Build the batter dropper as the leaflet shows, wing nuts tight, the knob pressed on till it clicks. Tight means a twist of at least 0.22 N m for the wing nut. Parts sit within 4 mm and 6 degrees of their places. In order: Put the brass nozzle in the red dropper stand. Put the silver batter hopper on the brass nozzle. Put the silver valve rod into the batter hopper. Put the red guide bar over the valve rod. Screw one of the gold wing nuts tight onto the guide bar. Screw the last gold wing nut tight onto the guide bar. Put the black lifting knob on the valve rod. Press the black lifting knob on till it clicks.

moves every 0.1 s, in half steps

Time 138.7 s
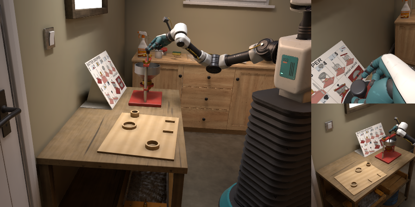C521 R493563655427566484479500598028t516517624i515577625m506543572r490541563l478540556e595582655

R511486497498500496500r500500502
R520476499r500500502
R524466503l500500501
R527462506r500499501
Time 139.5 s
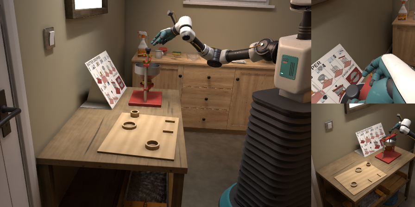C521 R499555656428567484479501598033t515514624i515580625m506543574r490540566l479539559e598574662

R503494500
hold
hold
hold
Rt512505501i500509500m500500505r500500501
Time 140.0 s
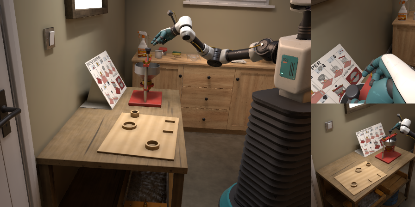C521 R500555656428567484479501598033t515514624i515580625m506543574r490540566l479539559e598573662

Rt538525495i502528496m499507527r500499513l500499504
Rt552548480i506545486m497547550r496523546l497505526
Rt540565463i510549475m498592534r492574548l489537544
Rt504567455i509529482m499600496r492603513l485576526
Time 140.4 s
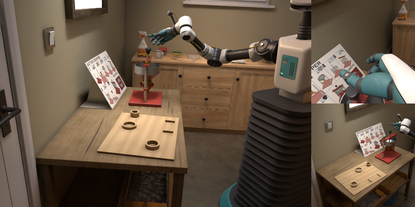C521 R499555656428567484479501598031t564547614i519617617m505568619r488548601l476539577e598573662

Ri506513489r497575489l484573501
Rt486519487i502505495l489542485
Rt498500501i498497504m500499501r501504497l497511492
Rt497487510i491466522m499465520r501480512l499496503
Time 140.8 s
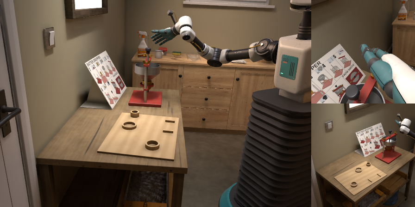C521 R500555656428567484479501598030t561600576i526640602m504651604r483639604l462618590e598573662

Rt488474513i490432527m500415512r503434513l504464514
Rt476462508i494423516m502403470r506408480l513430497
Rt467456497i500443501m503434450r506429454l515432467
Rt477470493i502469495m502478461r504470456l504461458
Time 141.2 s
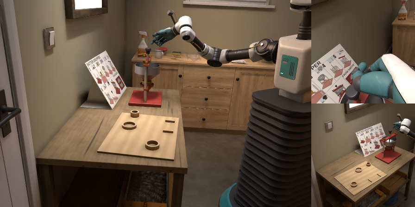C521 R499555656428567484479501598000t537562588i516559627m505547588r489545591l472547589e598573662

Rt485482495i501489497r501495480l505491472
Rt494497495i501496499r500499493l503500491
Rt497498498i500499500r500500494l502500497
R499494499504498496500i500501500
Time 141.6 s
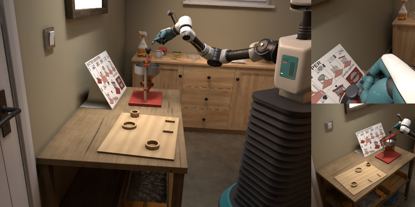C521 R499555656428567484479501598000t522546582i517548625m506544575r490540568l477538561e598573662

R496492496511498488500t499498499i500499500
R491492492516496482500
R490492491521496476500
R488490492525496474500i500501500
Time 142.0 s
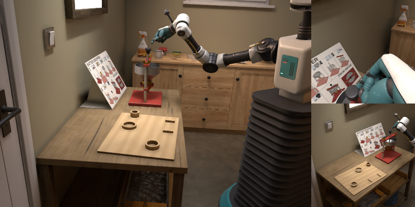C521 R498554656437577489476494597000t521544581i517547624m506544575r490540566l478538560e587579646

R488490492525496474500
R488492492525496474500
R488492492527494476500i500499500
R487492491527494476500i500498500
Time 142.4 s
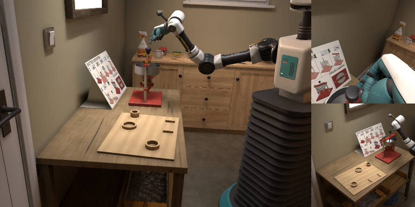C521 R495553655453588502470482594000t521544581i517548624m506544575r490540566l478538560e578577629

R488492492527496476500i500499500
R488496492526496477500i500501500
R491502492523496483500
R494508495516496488500
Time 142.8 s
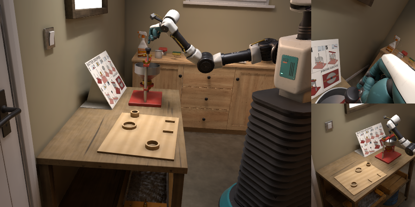C521 R493554654467593517463471588000t521544581i518546624m506544575r490540566l478538560e574573620

R500514497511498491500i500502501
R501512499i500502501
R501510499503500500500t500501500
Ri499501500
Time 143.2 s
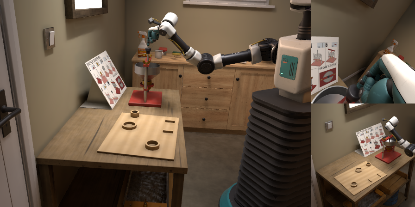C521 R492557654471593521461468586000t521544581i518547624m506544575r490540566l478538560e575575618

hold
hold
R504496498
hold
R503500500
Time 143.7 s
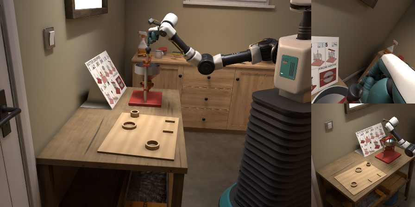C521 R492557654471593522461468586000t521544580i518546624m506544575r490540566l478538560e575575619

R503504500
R504508498
R504508498
R504508498
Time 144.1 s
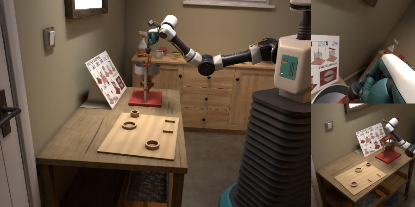C521 R492560654470593522461468586000t521544580i518546624m506544575r490540566l478538560e576577619

R503506500
R503510500
R503514500
R501518499i500503501
